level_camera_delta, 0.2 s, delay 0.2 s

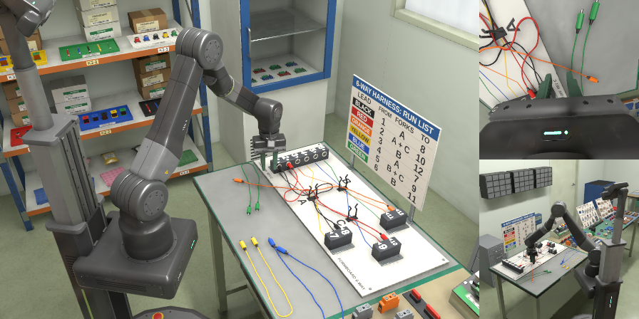R 69 946 1336, 0 100 -1, -99 0 -11, 29. Base. Camera 1054, -2 56 83, 100 4 0

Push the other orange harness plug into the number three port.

R437506528501421500503 B500500500
